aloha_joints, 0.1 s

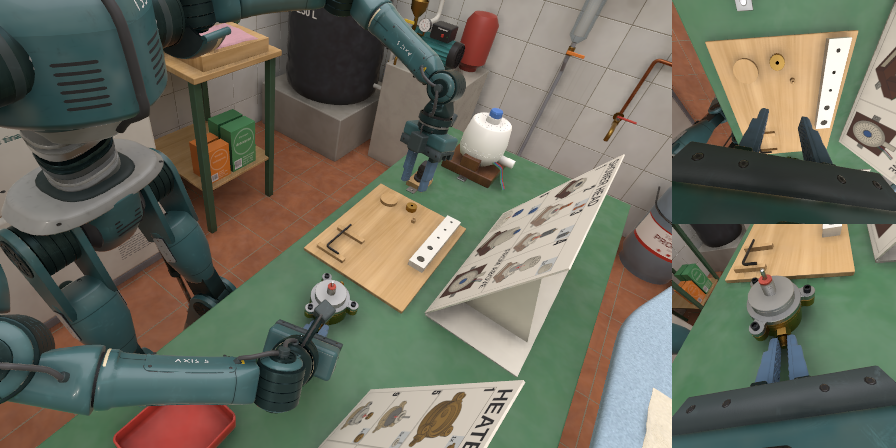R joints 49 23 -68 63 -71 59 -83, 495 -10 18, -10 79 -60, 99 13 0, 11. L joints 100 55 -123 75 -65 65 75, 520 372 126, 2 -20 -98, 90 -43 10, 41. Torso joints 455. Base. Camera 640 -383 652, -26 68 -68, 88 46 12
[1.753, 0.958, -2.139, 1.311, -1.139, 1.135, 1.312, 0.38, 0.851, 0.405, -1.180, 1.103, -1.232, 1.024, -1.450, 0.10, 0.455, 0.000, 0.000, 0.000]

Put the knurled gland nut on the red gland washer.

[1.730, 0.930, -2.183, 1.232, -1.217, 1.126, 1.708, 0.38, 0.853, 0.406, -1.180, 1.105, -1.232, 1.026, -1.448, 0.00, 0.454, 0.000, 0.000, 0.000]
